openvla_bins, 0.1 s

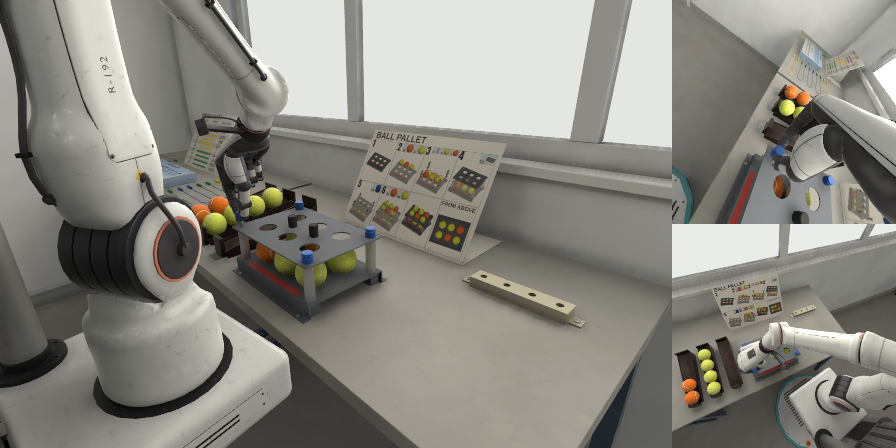R -221 -34 880, 4 93 36, -58 -27 76, 6, tips 21 46 176, 22 84 178, 9 64 89, -14 60 79, -31 60 72. Base. Camera 436, -4 -93 -37

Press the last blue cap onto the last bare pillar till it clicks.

128 128 129 128 128 128 0 128 128 128 128 128 128 128 128 128 128 128 128 128 128 128 128 128 128
